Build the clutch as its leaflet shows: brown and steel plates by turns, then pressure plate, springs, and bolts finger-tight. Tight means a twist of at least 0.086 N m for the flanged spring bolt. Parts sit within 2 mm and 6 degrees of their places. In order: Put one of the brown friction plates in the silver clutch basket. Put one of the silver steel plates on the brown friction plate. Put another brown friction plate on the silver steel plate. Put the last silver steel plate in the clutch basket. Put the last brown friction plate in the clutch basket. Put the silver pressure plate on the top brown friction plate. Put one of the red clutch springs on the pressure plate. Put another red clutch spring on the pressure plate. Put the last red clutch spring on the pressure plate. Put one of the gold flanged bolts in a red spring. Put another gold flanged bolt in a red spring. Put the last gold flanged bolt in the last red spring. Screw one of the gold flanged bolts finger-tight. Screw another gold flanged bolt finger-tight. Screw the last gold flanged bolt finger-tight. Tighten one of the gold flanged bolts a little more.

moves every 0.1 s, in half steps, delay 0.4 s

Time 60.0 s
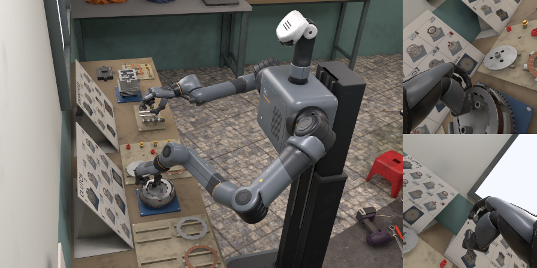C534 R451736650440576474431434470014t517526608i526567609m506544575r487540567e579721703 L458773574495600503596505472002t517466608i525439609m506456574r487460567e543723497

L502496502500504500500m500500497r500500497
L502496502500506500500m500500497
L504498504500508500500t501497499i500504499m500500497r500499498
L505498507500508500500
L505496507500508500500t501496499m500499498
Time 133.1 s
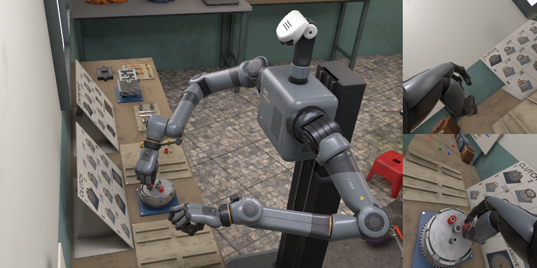C534 R460767568500600501461501408008t517529624i525560626m506545563r486543556e508716671 L490736485435576496575565504013t517474608i526433610m506456575r487460567e628723480

Rt500499500m500500506r500497506
Ri500502499m500500506r500498507
Rm500500506r500499505
Rm500499505r500500504
Rm500499504
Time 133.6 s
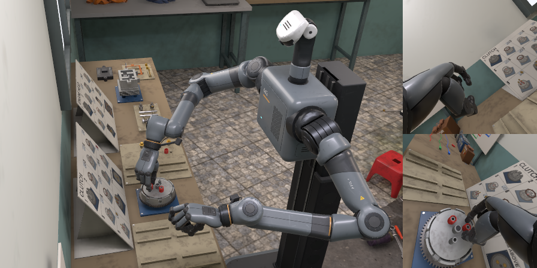C534 R460767568500600501461501408012t517526624i525564626m506545564r486543557e508716671 L490737485435576496576565504013t517474608i526433610m506456575r487460567e628723480

hold
R500498500m500500501r500500501
R500490500
R502482502
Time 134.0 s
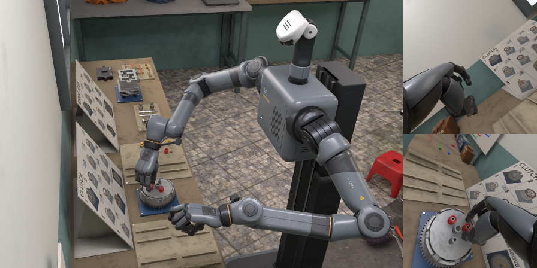C534 R460767568500600501461501408013t517526624i525566625m506544573r487540565e508716671 L490737485435576496576565504013t517474608i526433610m506456575r487460567e628723480

R501472508
R502462516500502500500t500499499i500502500
R505462535500508500500t499497499i500503500
R509468557500512500500
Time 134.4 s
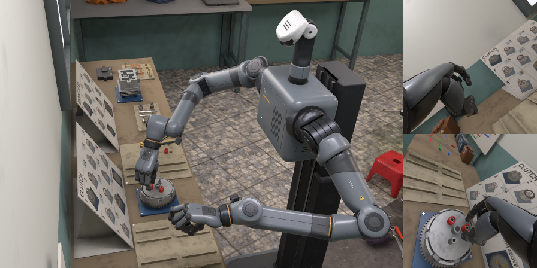C534 R460766568500600500461501408013t517526624i525567625m506544575r487540567e507716671 L490737485435576496576565504013t517474608i526433610m506456575r487460567e628723480

R512482582500516500500t500498500
R512496602500520500500
R514510612500522500500
R515518616500522498500
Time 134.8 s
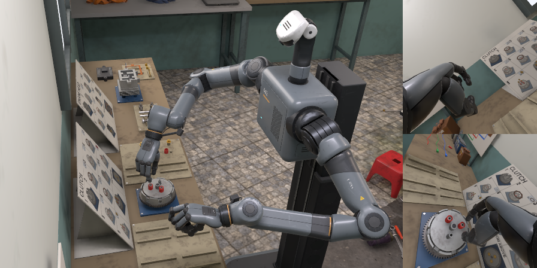C534 R461758573500600500457500409016t517524623i526569625m506544575r487540567e508712676 L490737485435576496576565504013t517474608i526433610m506456575r487460567e628723480

R515522616500524498500
R515524616500524500500
R517524618500524500500
R517524618500524498500e561404536 Le500500500
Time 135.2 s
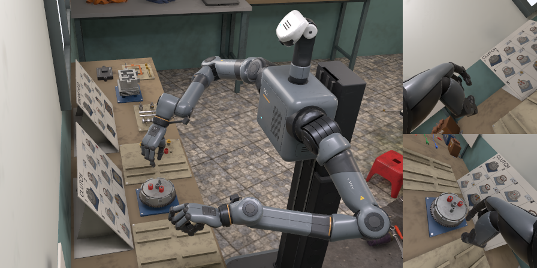C534 R464757596499600500444499417018t517523623i526569625m506544575r487540567e520706693 L490736485435576496575565504013t517474608i526433610m506456575r487460567e628723480

R514526608502522498500e546406520
R511528597502520498500
R509528577500514500500
R507528555500508500500
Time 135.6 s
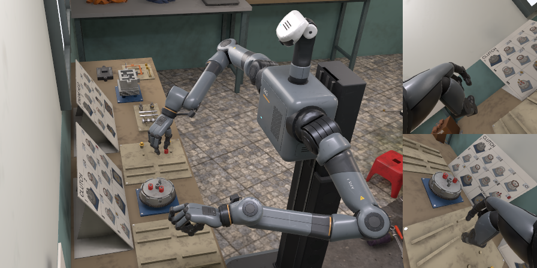C534 R467762623499600499430499429018t517523623i526569625m506544575r487540567e537692707 L490736485435576496575565504013t517474608i526433610m506456575r487460567e628723480

R505522533
R502514518
hold
R500502502
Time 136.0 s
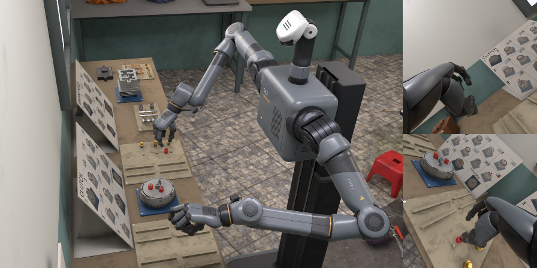C534 R470768642500600500421500438018t517523623i526569625m506544575r487540567e545674709 L490737485435576496575565504013t517474608i526433610m506456575r487460567e628723480

R500500500500502500500
hold
hold
R498506500
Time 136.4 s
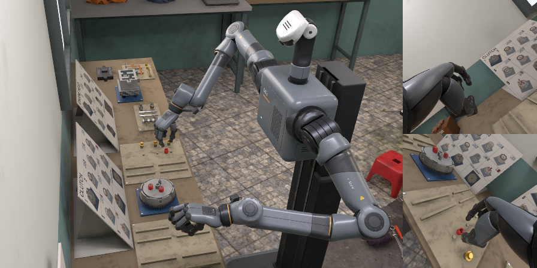C534 R470771646500600500421500439018t517523623i526569625m506544575r487540567e546673709 L490736485435576496576565504013t517474608i526433610m506456575r487460567e628723480

R498516500
R498528502
R498534504
R498532502
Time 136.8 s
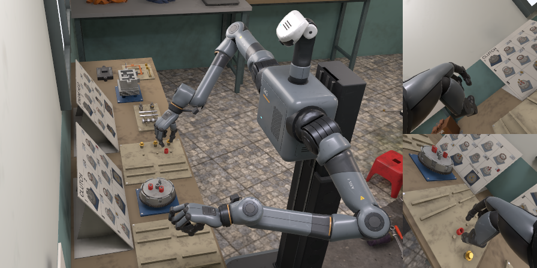C534 R470771646500600500420500440018t517523623i526569625m506544575r487540567e546673709 L490736485435576496575565504013t517474608i526433610m506456575r487460567e628723480

R500528502
R500518500
R500508500
hold
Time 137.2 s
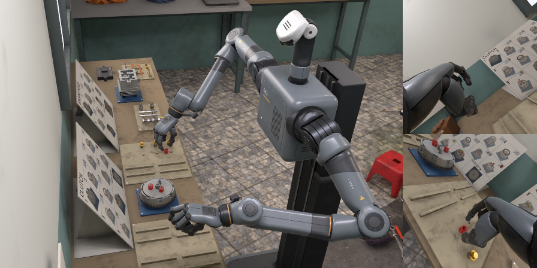C534 R470777646500600500420500440018t517523623i526569625m506544575r487540567e547681710 L490736485435576496576565504013t517474608i526433610m506456575r487460567e628723480

R502502500
Rt500503500i500498500
R500500500t500505500i500496500
hold
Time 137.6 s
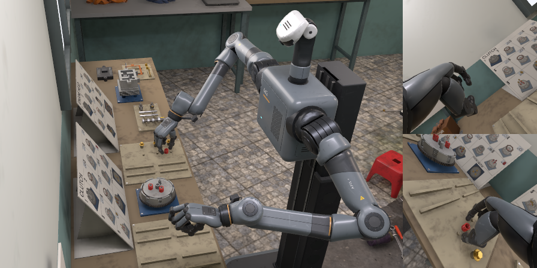C534 R470781646500600500420500440018t517523623i526569625m506544575r487540567e547685710 L490736485435576496576565504013t517474608i526433610m506456575r487460567e628723480

Rt500504500i500496500
Rt500503500i500496500
Rt500503500i500496500
Rt500503500i500496500
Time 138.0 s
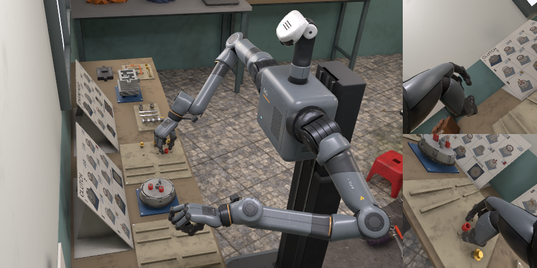C534 R470781646500600500420500440014t517525623i525568625m506544575r487540567e547686711 L490736485435576496576565504013t517474608i526433610m506456575r487460567e628723480

Rt500504500i500496500
Rt500501500i500498500
Rt500503499i500497499m500500499r500500499
Rt501507498i500493498m500500497r500500497
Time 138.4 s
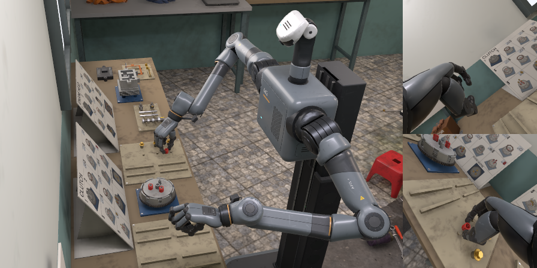C534 R470781646500600500420500440007t517530623i525562625m506544575r487540567e547686711 L490736485435576496575565504013t517474608i526433610m506456575r487460567e628723480

hold
Rt501508498i499493497m500500497r500500497
Rm500500497r500500497
Rm500500497r500500497
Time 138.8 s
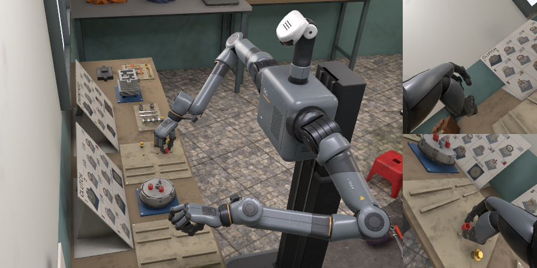C534 R470781646500600500420500440005t517531623i525561625m506544574r487540566e547686711 L490737485435576496575565504013t517474608i526433610m506456575r487460567e628723480

Ri499493498m500500497r500500497
hold
R500498500m500500497r500501497
R500494500
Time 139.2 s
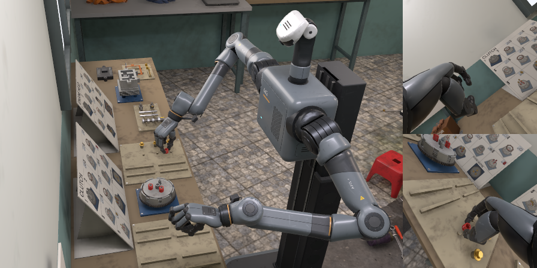C534 R470781646500600500420500440004t516532623i525560624m506544570r487540562e547686711 L490736485435576496576565504013t517474608i526433610m506456575r487460567e628723480

R500486498t502507498m500500497r500501498
R501476492500502500500
R500466484500506500500
R499460466500514500500m500501499r500501499
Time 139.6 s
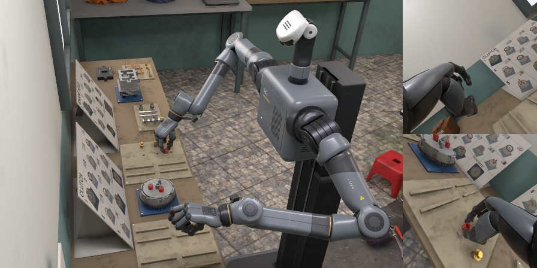C534 R470781646500600500420500440004t516532623i525560624m506544567r487541559e547686711 L490736485435576496576565504013t517474608i526433610m506456575r487460567e628723480

R499456444500524500500
R499456424500534500500
R499458409502540500500
R497460401502542500500
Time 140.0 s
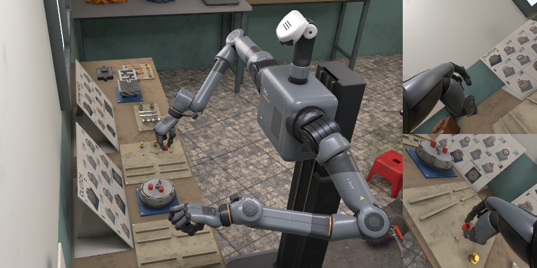C534 R470775643500600500418500443004t516532623i525560624m506544564r487542557e547682710 L490736485435576496576565504013t517474608i526433610m506456575r487460567e628723480

R498462397500542500500
R498468393500542500500
R498476391502542498500e412594393
R498482389502540498500e411576377
